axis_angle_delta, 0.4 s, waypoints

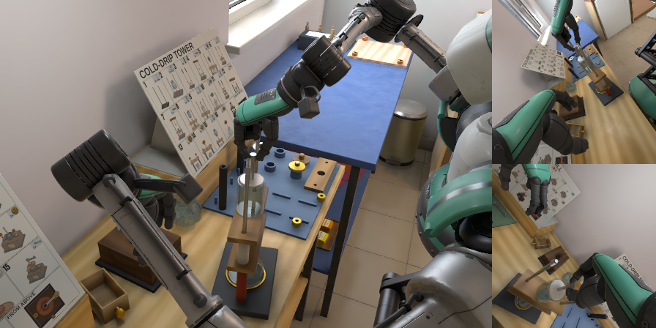R 434 48 1125, 5 -11 -99, 97 25 2, 2, tips 15 35 124, 16 58 126, 6 45 63, -10 43 56, -22 42 51. L 490 298 1100, 0 0 -100, -21 98 0, 66, tips 15 -6 124, 24 -86 125, 6 -87 126, -10 -40 66, -21 -39 60. Base. Camera 186 704 1565, 31 -78 -55, -92 -40 4

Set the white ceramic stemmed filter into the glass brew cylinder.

right position: 0.0 0.0 -1.1; rotation: -0.58 -0.81 0.02 0.3; gripper: 0.0; thumb: 0.1 1.0 -0.3; index: 0.1 -1.0 -0.3; middle: 0.0 -0.1 0.0; ring: 0.0 0.0 0.0; little: 0.0 0.0 0.0
left position: 0.0 0.0 0.0; thumb: 0.0 0.0 0.0; index: 0.0 0.0 0.0; middle: 0.0 0.0 0.0; ring: 0.0 0.0 0.0; little: 0.0 0.0 0.0
base: 0.0 0.0 0.0
